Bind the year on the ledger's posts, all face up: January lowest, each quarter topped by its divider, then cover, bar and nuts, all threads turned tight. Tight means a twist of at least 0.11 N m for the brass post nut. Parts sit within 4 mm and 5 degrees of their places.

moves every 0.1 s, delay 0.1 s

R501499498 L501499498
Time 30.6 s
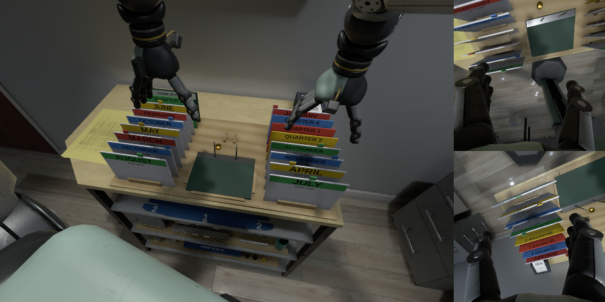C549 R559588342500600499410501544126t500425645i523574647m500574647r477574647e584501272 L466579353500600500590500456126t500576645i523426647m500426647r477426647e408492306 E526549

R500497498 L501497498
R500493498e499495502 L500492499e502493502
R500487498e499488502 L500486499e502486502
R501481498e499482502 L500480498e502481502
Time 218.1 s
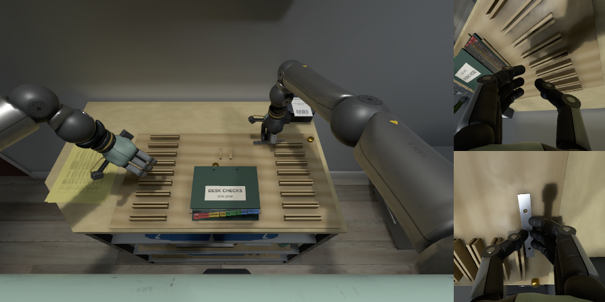C555 R546674384500600500495500600001t500489643i523508645m500508645r477508645e566576318 L438645338534593514426518564017t500518645i523484646m500484647r477484646e366574271 E500555

R498487498502493500500
R494489498502486501500
R489492498502481501500
R488495497502478500500
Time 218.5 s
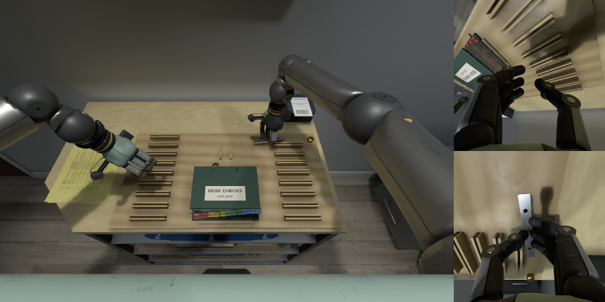C555 R544669384499600502485498599001t500489643i523508645m500508645r477509645e571574318 L438645338534593514426518564017t500518645i523484646m500484647r477484646e366574271 E500555

R487496495502477500500
R487496494502477500500
R487496493502477500500
R487495492501477500500
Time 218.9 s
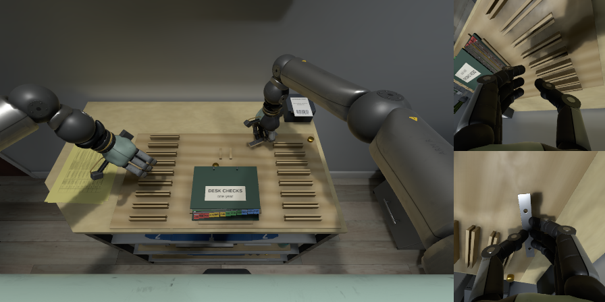C555 R538667383498600504452495588001t500489643i523508645m500508645r477509645e573573318 L438645338534593514426518564017t500518645i523484646m500484647r477484646e366574271 E500555

R487494491501477500500
R487493490501477500500
R488493489501477500500
R488493488501477500500
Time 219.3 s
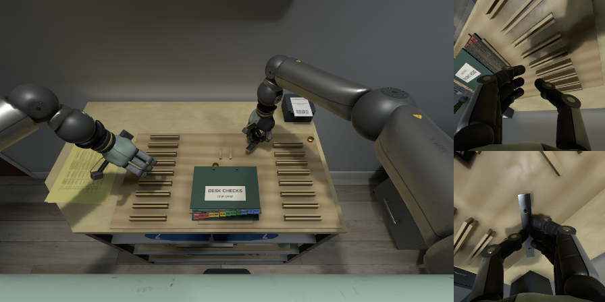C555 R532665379497600505425494566001t500490643i523508645m500508645r477509645e574572318 L438645338534593514426518564017t500518645i523484646m500484647r477484646e366574271 E500555

R488493488500477500500e498491502
R487492488500477499500
R487491487500477499500
R488492486500477499500
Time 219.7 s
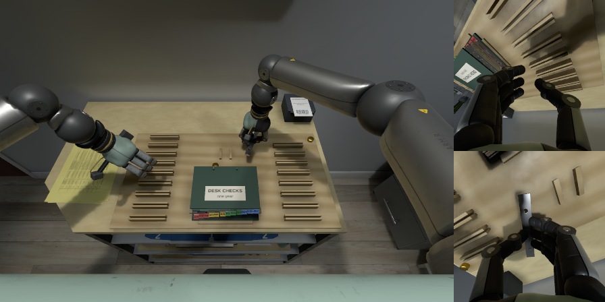C555 R526663375496600505407494535001t500490643i523508645m500508645r477509645e575568319 L438645338534593514426518564017t500518645i523484646m500484647r477484646e366574271 E500555

R489491486501476500500
R489492485500476500500
R489491484500477499500
R488490484500477499500e496487502
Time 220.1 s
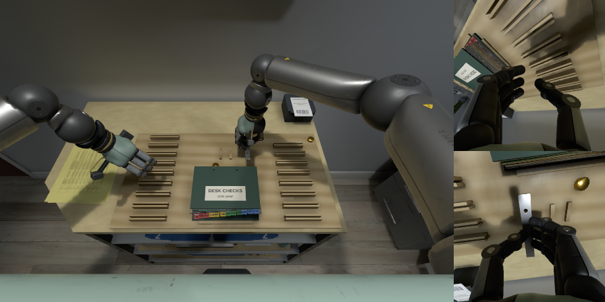C555 R521659369495600503400495500001t500490643i523508645m500508645r477509645e576566319 L438645338534593514426518564017t500518645i523484646m500484647r477484646e366574271 E500555

R489491484500477499500e493482504
R489491484500477499500
R489491483500477499500e495486501
R491492483500477499500e493482502
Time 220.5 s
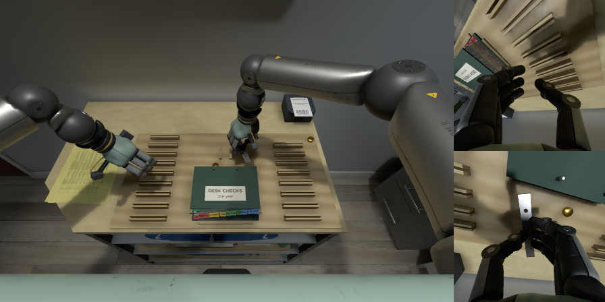C555 R515656362496600502406497465001t500490643i523508645m500508645r477509645e574560320 L438645338534593514426518564017t500518645i523484646m500484647r477484646e367574271 E500555

R491492483500477499500e492482502
R491492483500477499500e493488501
R490492481500477499500
R491492482500477499500
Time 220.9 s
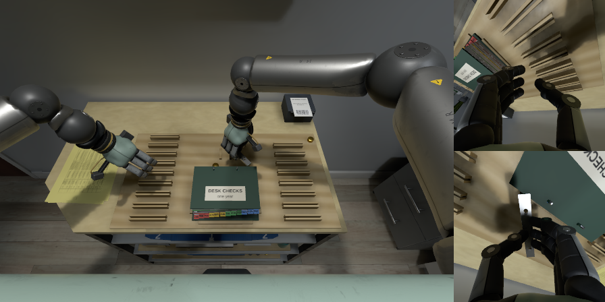C555 R511653355497600501425498434001t500490643i523508645m500508645r477509645e572553321 L438645338534593514426518564017t500518645i523484646m500484647r477484646e367574271 E500555

R492494481500477499500
R492493482501477499500
R492493482500477499500
R492494482500477499500
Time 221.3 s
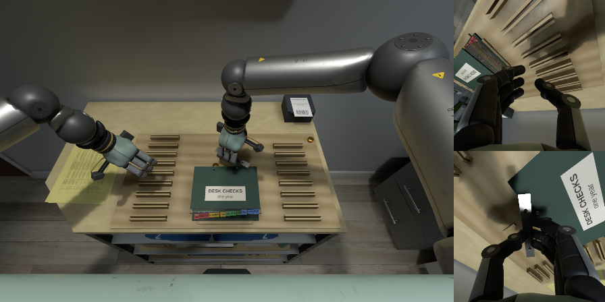C555 R507650348499600501452500412001t500490643i523508645m500508645r477509645e570549321 L438645338534593514426518564017t500518645i523484646m500484647r477484646e367574271 E500555

R493495482500477499500
R494496483500478499500
R496498487500481500500
R498500491500485500500
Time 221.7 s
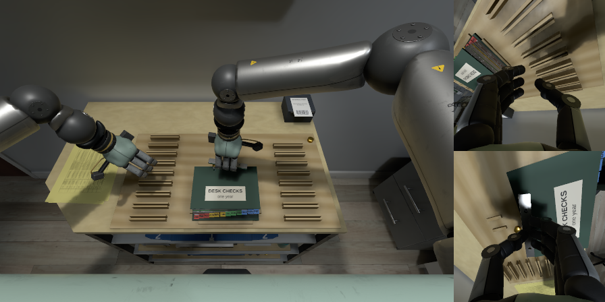C555 R503648340500600500485500401001t500490643i523508645m500508645r477509645e568546322 L438645338534593514426518564017t500518645i523484646m500484647r477484646e367574272 E500555

R500502495500492500500
R500504498500498500500
R501503499
hold
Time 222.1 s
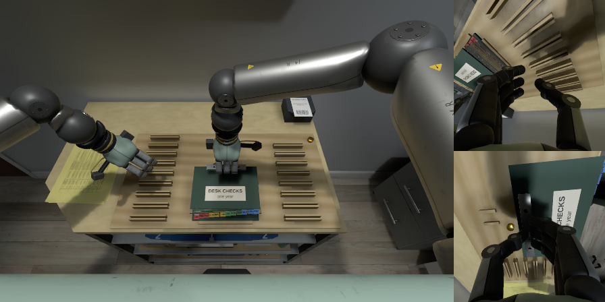C555 R502650338500600500499500400001t500490643i523508645m500508645r477509645e567546322 L438645338534593514426518564017t500518645i523484646m500484647r477484646e367574272 E500555

hold
hold
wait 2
R501499500
hold
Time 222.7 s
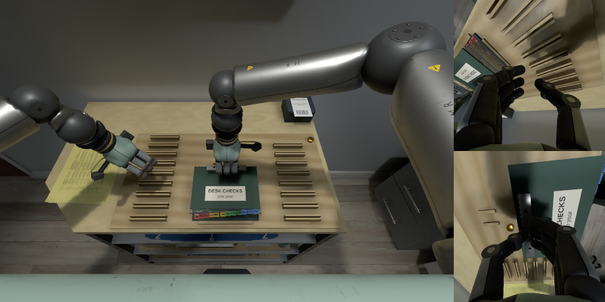C555 R502650338500600500499500400001t500490643i523508645m500508645r477509645e567547322 L438645338534593514426518564017t500518645i523484646m500484647r477484646e367574272 E500555

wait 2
R500499500
R498499501
R498500501501500500500
R500502501
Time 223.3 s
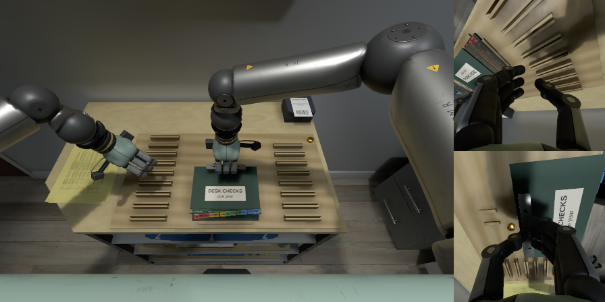C555 R502650339500600500499500400001t500490643i523508645m500508645r477509645e566547322 L438645338534593514426518564017t500518645i523484646m500484647r477484646e367574272 E500555

R501503502
R501503502
R501503501
R501503501
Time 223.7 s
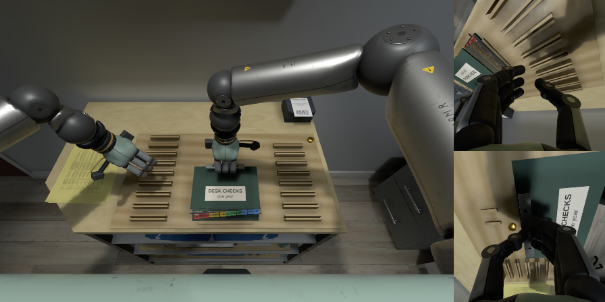C555 R501651340500600501499501400001t500490643i523508645m500508645r477509645e565547322 L438645338534593514426518564017t500518645i523484646m500484647r477484646e367574272 E500555

R501504501
R501504501
R501503502
R501499499
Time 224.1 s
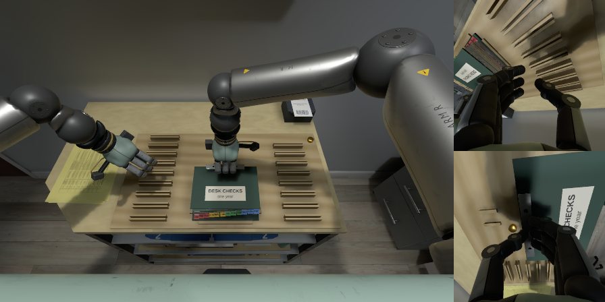C555 R501653341500600500499500400001t500490642i523509646m500509645r477509645e565549322 L438645338534593514426518564017t500518645i523484646m500484647r477484646e367574272 E500555

R501497499
hold
hold
hold
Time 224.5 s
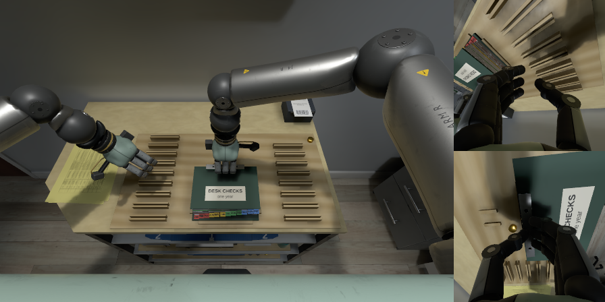C555 R501653341500600501499501400001t500490642i523509646m500509645r477509645e565549322 L438645338534593514426518564017t500518645i523484646m500484647r477484646e367574272 E500555

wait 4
R501500499
R501503499
R501504499
R501505499
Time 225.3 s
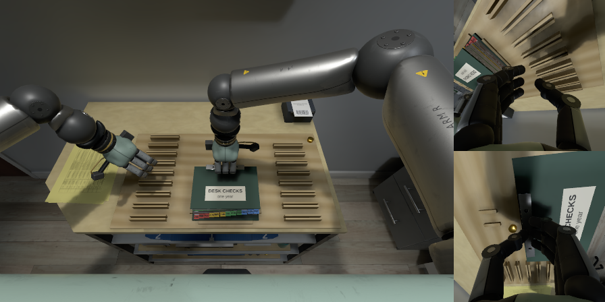C555 R501654341500600501499501400001t500490642i523509646m500509645r477509645e565549322 L438645338534593514426518564017t500518645i523484646m500484647r477484646e367574272 E500555

R501499499
hold
hold
hold
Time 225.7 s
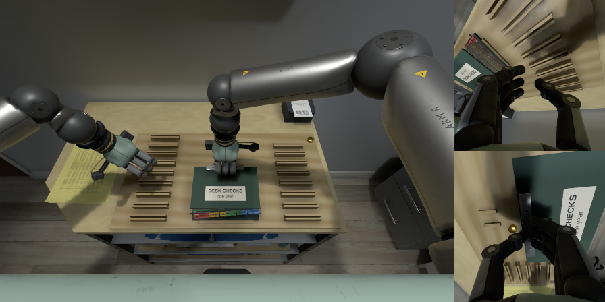C555 R501654341501600501499501400001t500490642i523509646m500509645r477509645e564549322 L438646338534593514426518564017t500518645i523484646m500484647r477484646e367574272 E500555

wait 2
R502499499
hold
R502500498
R502502498
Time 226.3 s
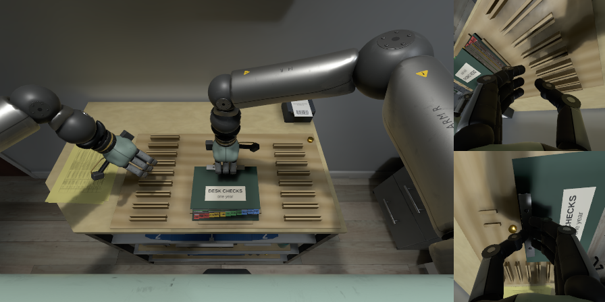C555 R502654341500600501499501400001t500490642i523509646m500509645r477509645e565549322 L438645338534593514426518564017t500518645i523484646m500484647r477484646e367574272 E500555

R501504499
R501504499
R501504499
R501504499
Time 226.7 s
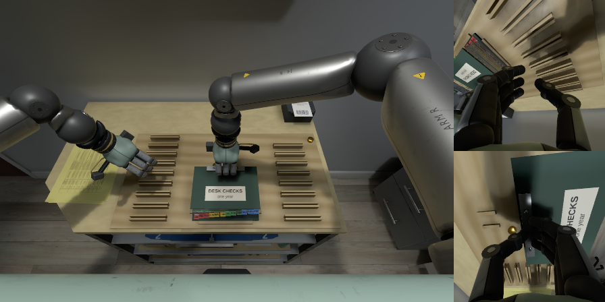C555 R502656341500600501499501400001t500490642i523509646m500509645r477509645e565550322 L438645338534593514426518564017t500518645i523484646m500484647r477484646e367574272 E500555

R501505499
R501505499
R501499499
hold
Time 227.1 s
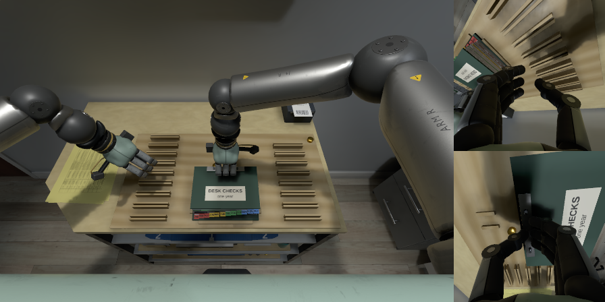C555 R502657341501600501499501400001t500490643i523509645m500509645r477509645e564551322 L438645338534593514426518564017t500518645i523484646m500484647r477484646e367575272 E500555

hold
hold
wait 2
Lt500501501i500498501m500499501r500498501
Lt500511504i500483505m500489503r500483505
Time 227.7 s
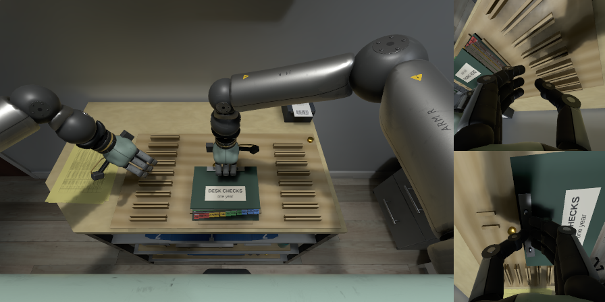C555 R502657341501600501499501400001t500490642i523509646m500509645r477509645e564551322 L438645338534593514426518564017t500518645i523484646m500484647r477484646e367574272 E500555

Lt500527506i500457504m500469505r500457504
Lt500547502i500433492m500453501r500433492
Lt500547497i500434480m500455496r500434480
Li500463485r500463485
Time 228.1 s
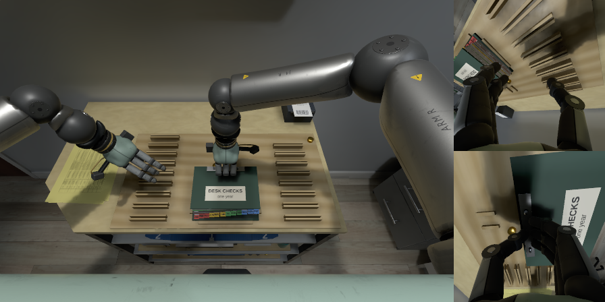C555 R502657341501600501499501400001t500490642i523509646m500509645r477509645e564551322 L438645338534593514426518564086t500550651i523431648m500447652r477431648e367574272 E500555

Lt500518495i500485491r500485491
Li500489492r500489492
hold
Rt500521487i500488494m500489495r500489495 L503500501501502500500t500500499m500502500
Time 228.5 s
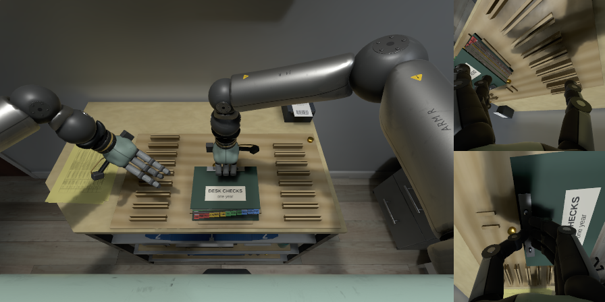C555 R502657341501600501499501400001t500490642i523509646m500509645r477509645e564551322 L438645338534593514426518564126t500574646i523402633m500427647r477402633e367574272 E500555

Rt500510494i500497497m500497498r500497498 L510502506502508500500t500496499m500506500
R501499499t500493501i500510501m500510501r500510501 L518504511504514500500t500492499m500509500
Rt500482502i500516501m500516501r500516501 L525505516506520500500t500490500m500510500
R501498499t500480504i500517502m500517502r500517502 L530506519508525500500t500490500m500510500
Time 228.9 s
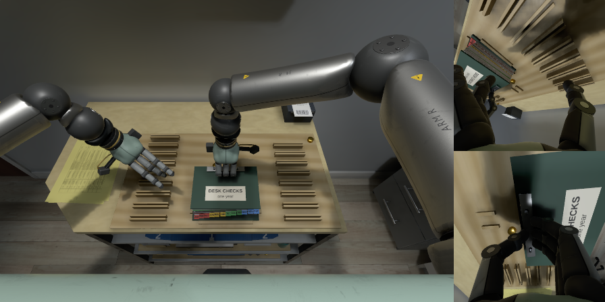C555 R502657341500600501499501400006t500489642i523513645m500513645r477513645e565551322 L443647341537592512437515576115t500568645i523398629m500435647r477398629e369577275 E500555

R501493499t500486502i500511501m500510501r500510501 L531507519509527501500t500492500m500510500e522502532
R501488498i500505500 L530507518509527502500t500493500m500511500e523499532
R501485498 L529505517509527502500t500494500m500511500e524502529
R504483499 L528505514508527502500t500494499m500511500
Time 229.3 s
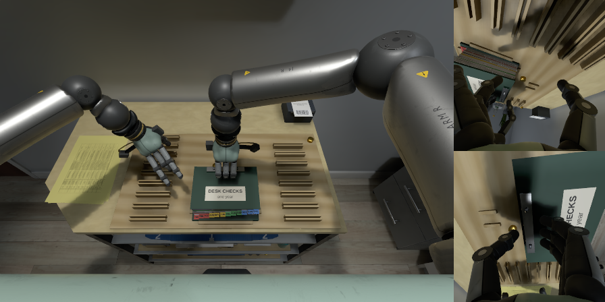C555 R502653341500600501499501400036t500472645i523526647m500526647r477526647e565549322 L456650350539592508473503596093t500558646i523398629m500448647r477398629e378579288 E500555

R512482500500499501500 L526504513509527503500t500493499m500511500
R524485500499499502500 L524504512509527503500t500492499m500511500
R537487501499500504500 L524505510509527504500t500491500m500512500
R546490502499500504500 L523504509509526504500t500491500m500512500
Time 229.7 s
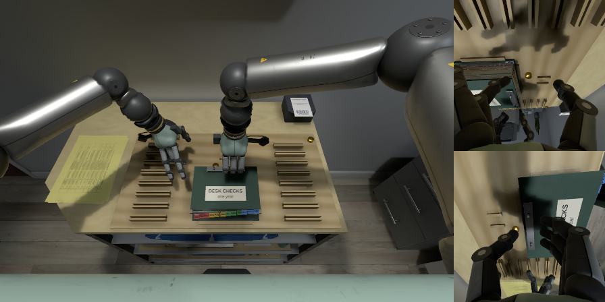C555 R509646341498600500500500400036t500472645i523527646m500526647r477526647e572545321 L467653356538592503514491599072t500551645i523398629m500461647r477398629e389579298 E500555

R550492501499499504500 L522505506509527504500t500491500m500511500
R550492500499499504500e550493482 L520507504508527505500t500491500m500505500
R549492499499500504500e549494479 L519508502508527505500t500491500m500504500
R548492499500500504500e547496476 L518509500508527505500t500490500
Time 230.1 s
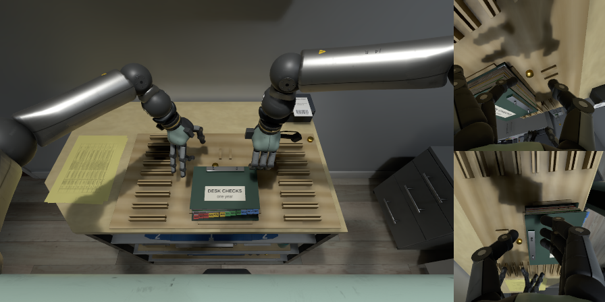C555 R529643341491600499501499400036t500472645i523527646m500526647r477526647e594542314 L476656359532595500553482583052t500541645i523398629m500472647r477398629e399578306 E500555

R549493498500500504500e543498474 L517510499507527506500t500489500
R549493496500500504500e541498471 L517511498507528507500t500495499i500501501m500509498r500501501
R549493496501501504500 L517510498507528507500t500499500i500499500m500500499r500499500
R546493495501501504500 L515511496506527507500t500498500m500498500
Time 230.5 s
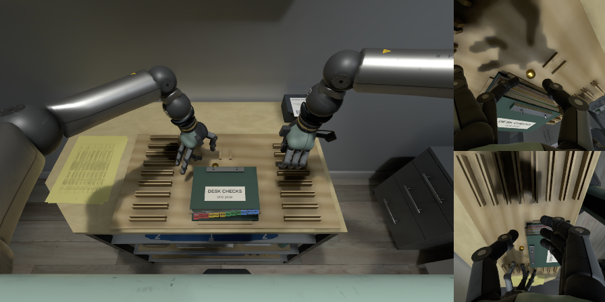C555 R550640341485599499500499400036t500472645i523527646m500526647r477526647e614541302 L483661359523597498584481551037t500532645i523398629m500477646r477398629e410576313 E500555

R539493495 L513510496506527507500t500497500
R528495496500500502500 L511509495505527508500t500496500
R518497497 L510508494504527508500e529487511
R511498498501501501500 L509508494503525508500e529485510
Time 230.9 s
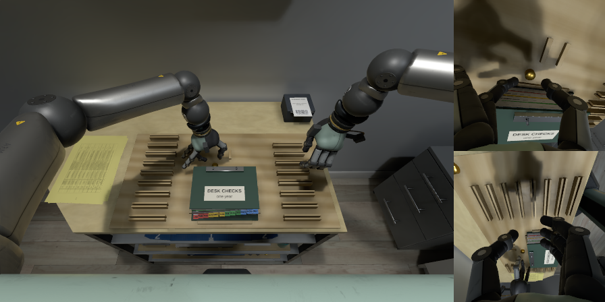C555 R566638339480598500499500400036t500472645i523527646m500526647r477526647e627541289 L488666357511599499599489510038t500529645i523398630m500474646r477398630e421574317 E500555

R505498498 L506508495502521508500
R501499499500500500500 L503508495501515507500
L500508497501508504500
R498499499 L499507499
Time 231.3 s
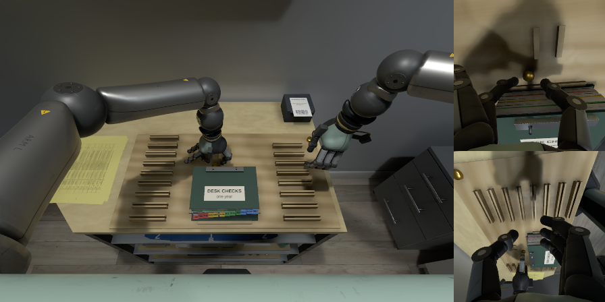C555 R568638339479598501499501400036t500472645i523527646m500526647r477526647e629542286 L490669356500600500598500482037t500528645i523398630m500474646r477399630e431570320 E500555

L498504498
L499501498
hold
L500500499
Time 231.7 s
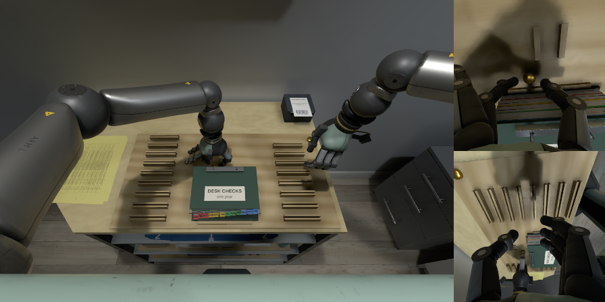C555 R568638339479598501499501400036t500472645i523527646m500526647r477526647e629542286 L491671356500600500598500481037t500528645i523398630m500474646r477399630e433571320 E500555

hold
hold
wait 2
R497499499 L498498499
hold
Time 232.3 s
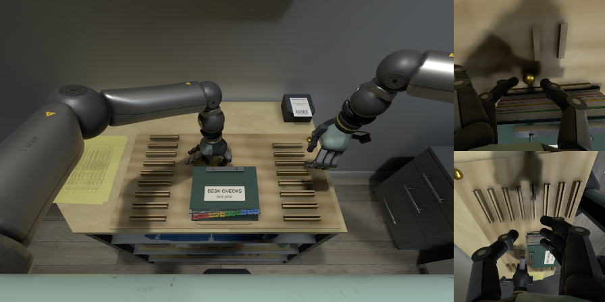C555 R568638339479598501499501400036t500472645i523527646m500526647r477526647e629542286 L491671356500600500598500482037t500528645i523398630m500474646r477399630e433571320 E500555

hold
hold
L499499498
L498500496
L497502495
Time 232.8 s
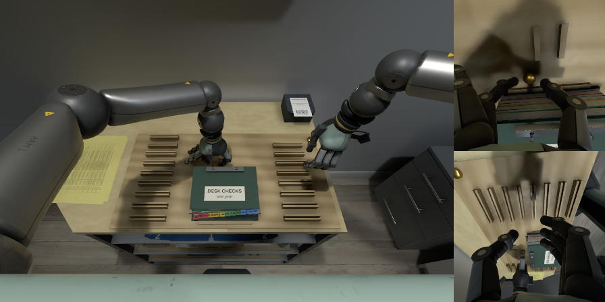C555 R567638339479598501499501400036t500472645i523527646m500526647r477526647e629542287 L490671356500600500598500482037t500528645i523398630m500474646r477399630e433571320 E500555

L497502496500500499500
L498502498
L499503499
L499504499
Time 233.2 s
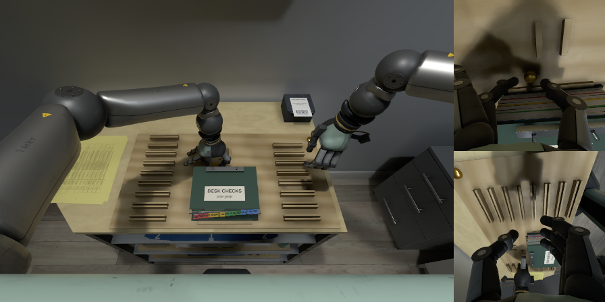C555 R567638339479598501499501400036t500472645i523527646m500526647r477526647e629542287 L490672354500600500598500482037t500528645i523398630m500474646r477399630e431572320 E500555

L499505499
L500505499
L499505499
L499505499
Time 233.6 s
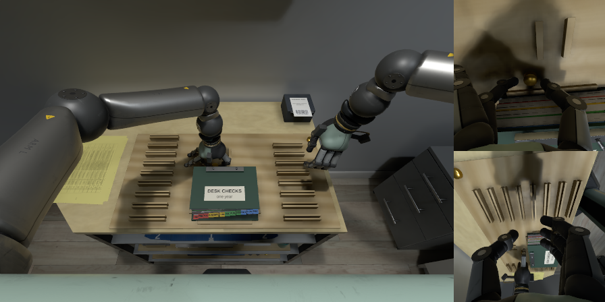C555 R567638339479598501499501400036t500472645i523527646m500526647r477526647e629542287 L490675354500600500598500482037t500528645i523398630m500474646r477399630e432573319 E500555

L499505499
L499499499
hold
hold
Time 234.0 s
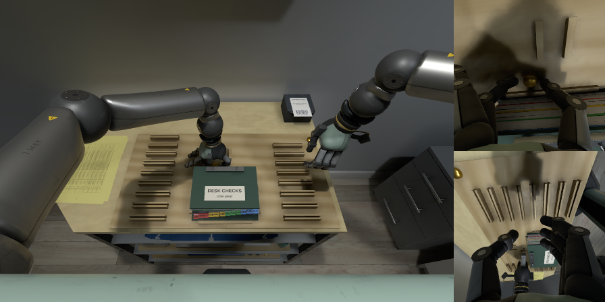C555 R568638339479598501499501400036t500472645i523527646m500526647r477526647e629542287 L490675355500600500598500482037t500528645i523398630m500473646r477399630e432574320 E500555

hold
hold
hold
L499499500t500497500i500499499m500503500
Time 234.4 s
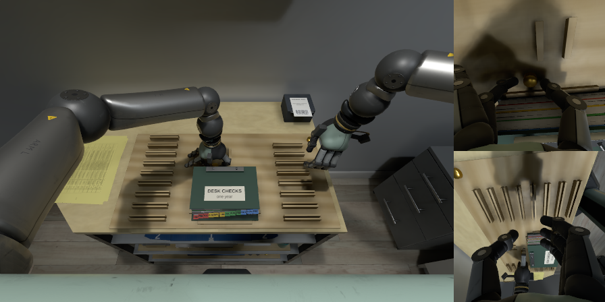C555 R567638339479598501499501400036t500472645i523527646m500526647r477526647e629542287 L490675355500600500598500482037t500528645i523398630m500473646r477399630e432573319 E500555

L500499501t500494500m500506500
L500499501t500491500m500509500
Lt500499500m500501500r500499499
Lt500495499i500500499m500508498r500501500
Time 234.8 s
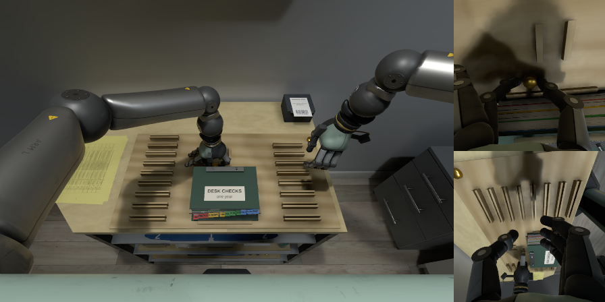C555 R567638339479598501499501400036t500472645i523527646m500526647r477526647e629542286 L490675355500600500598500482025t500522645i523399631m500480646r477399630e433573319 E500555

Lt500490497i500503502m500515495r500503503
Lt500486496i500506505m500519493r500506505
Li500506504r500506505
L499497499i500504503m500517494r500506505
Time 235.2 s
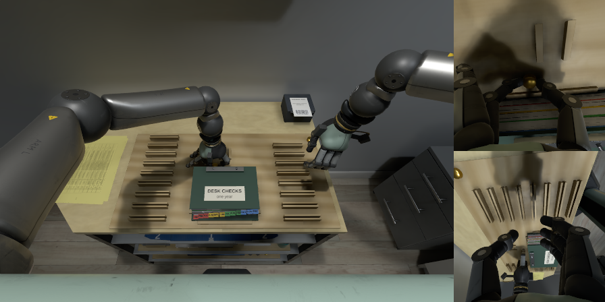C555 R567638339479598501499501400036t500472645i523527646m500526647r477526647e629542287 L490675355500600500598500482020t500520644i523406636m500483645r477404635e433573319 E500555

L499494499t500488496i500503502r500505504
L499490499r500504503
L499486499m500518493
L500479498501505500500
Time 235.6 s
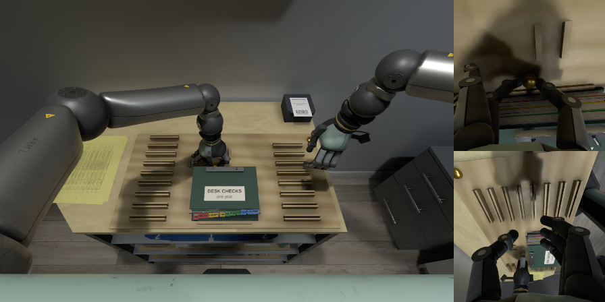C555 R567638339479598501499501400036t500472645i523527646m500526647r477526647e629542286 L490673355500600500598500482019t500519644i523412641m500482646r477410639e432572320 E500555

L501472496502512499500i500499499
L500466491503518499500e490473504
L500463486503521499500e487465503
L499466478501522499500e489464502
